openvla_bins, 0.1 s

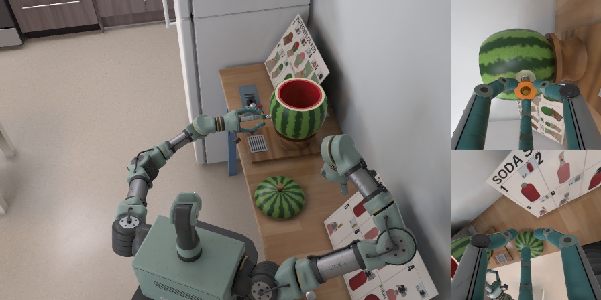R 359 96 1448, 25 41 88, -74 66 -10, 33, tips 0 -25 146, 21 12 146, -21 12 146. L 141 -126 1830, 98 -15 9, 9 89 44, 31, tips 0 23 147, 21 -12 146, -21 -11 147. Base. Camera 2286, -3 -65 -76

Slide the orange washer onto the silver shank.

128 128 128 128 128 128 59 128 128 128 128 128 128 128 128 128 129 128 128 132 128 130 30 128 128 128 128 128 128 128 128 128 128 128 128
